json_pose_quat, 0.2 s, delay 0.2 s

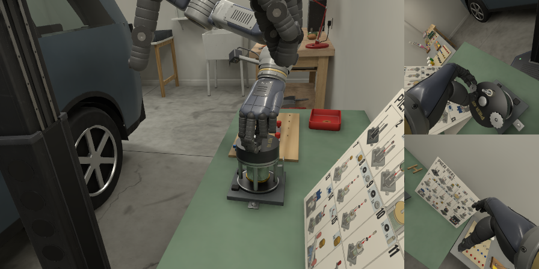R 368 -393 1248, 0 0 -100, 100 0 0, 96, tips 15 -12 123, 21 106 124, 4 106 125, -13 107 122, -28 104 102. L 431 -59 993, 1 0 -100, 49 87 0, 16, tips 15 -30 124, 24 -61 126, 6 -62 126, -10 -42 57, -22 -41 51. Base. Camera 387 -644 1288, -11 90 -42, 99 8 -8
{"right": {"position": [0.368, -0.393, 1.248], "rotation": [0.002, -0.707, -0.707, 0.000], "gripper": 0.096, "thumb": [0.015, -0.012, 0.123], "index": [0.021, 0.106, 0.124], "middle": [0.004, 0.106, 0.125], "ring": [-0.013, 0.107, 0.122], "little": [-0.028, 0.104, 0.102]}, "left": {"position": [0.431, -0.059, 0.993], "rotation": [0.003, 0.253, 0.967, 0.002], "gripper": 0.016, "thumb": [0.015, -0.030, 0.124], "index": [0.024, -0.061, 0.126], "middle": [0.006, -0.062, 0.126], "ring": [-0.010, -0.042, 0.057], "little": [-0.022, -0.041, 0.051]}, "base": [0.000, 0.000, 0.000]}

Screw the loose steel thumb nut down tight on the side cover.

{"right": {"position": [0.369, -0.394, 1.248]}, "left": {"position": [0.432, -0.060, 0.994], "rotation": [0.000, 0.459, 0.889, 0.001], "gripper": 0.001, "thumb": [0.014, -0.045, 0.120], "index": [0.023, -0.053, 0.123], "middle": [0.006, -0.055, 0.123]}}
